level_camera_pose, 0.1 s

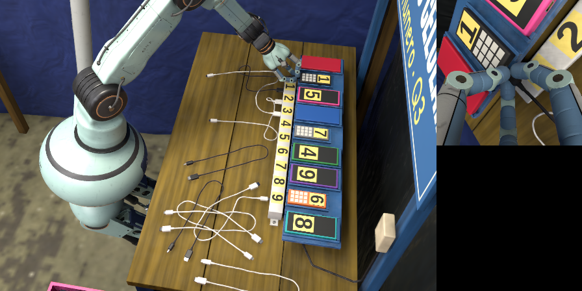R 253 1145 1212, 66 74 -9, -74 67 11, 5, tips 0 -7 144, 11 4 145, -11 4 145. Base. Camera 1232, -1 78 62, 100 1 0
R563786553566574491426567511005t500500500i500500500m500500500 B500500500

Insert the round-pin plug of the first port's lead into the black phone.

R564786553566574491427567511000t500502499i483496491m516496491
